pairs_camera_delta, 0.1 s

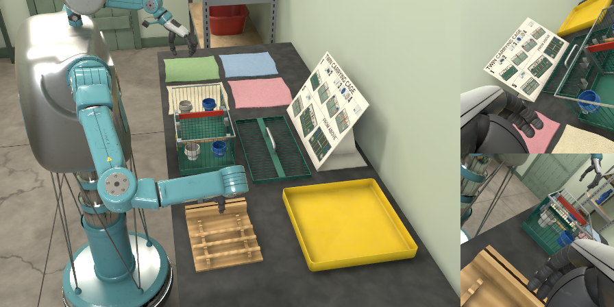R -31 148 1360, -1 75 66, -21 -65 73, 27, tips 15 26 124, 21 68 125, 4 68 126. L -195 -414 1898, 9 81 58, -94 -12 31, 56, tips 15 -12 125, 21 -82 126, 4 -82 126. Base. Camera 1855, -1 -80 -60

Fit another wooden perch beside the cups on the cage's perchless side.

R: position x=+2 y=+37 z=+6 rotation rx=-1.0 ry=+0.2 rz=-0.3 grip=+1 thumb thumb_x=+0 thumb_y=+0 thumb_z=+0 index index_x=+0 index_y=+0 index_z=+0 middle middle_x=+0 middle_y=+0 middle_z=+0 | L: position x=+0 y=+0 z=+0 grip=-1 thumb thumb_x=+0 thumb_y=+0 thumb_z=+0 index index_x=+0 index_y=+0 index_z=+0 middle middle_x=+0 middle_y=+0 middle_z=+0
